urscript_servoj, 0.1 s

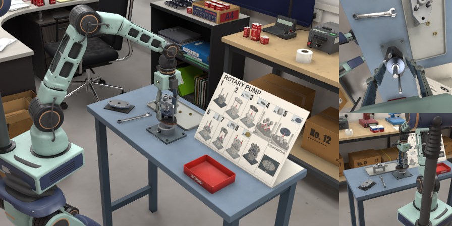R joints 25 23 -1 98 1 59 -102, 471 -210 107, 0 1 -100, 97 -25 0, 69. Torso joints 286. Base. Camera -782 -1147 981, 70 52 -49, 60 -80 2
servoj([0.4410, 0.4010, -0.0097, 1.7114, 0.0132, 1.0333, -1.7753])
rq_move(127)
set_torso([0.286])
set_base([0.000, 0.000, 0.0000])

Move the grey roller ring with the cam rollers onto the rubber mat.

servoj([0.4415, 0.4093, -0.0090, 1.7198, 0.0131, 1.0166, -1.7752])
rq_move(171)
